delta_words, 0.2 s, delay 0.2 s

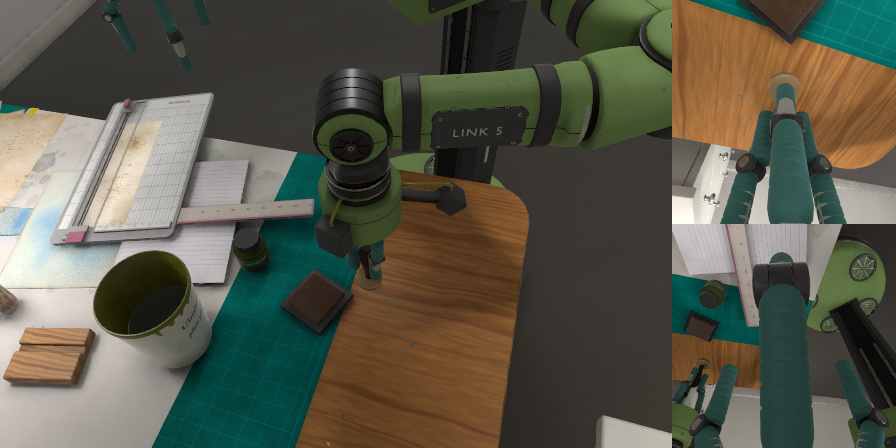R -246 359 571, 0 100 0, -45 0 89, 102. L -17 521 334, 1 100 0, -45 0 89, 21. Camera 1370, -9 80 60, 99 11 0

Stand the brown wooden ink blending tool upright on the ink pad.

R right 0 tipaway 0 L left 75 down 23 away 4 tipaway 0 close 5
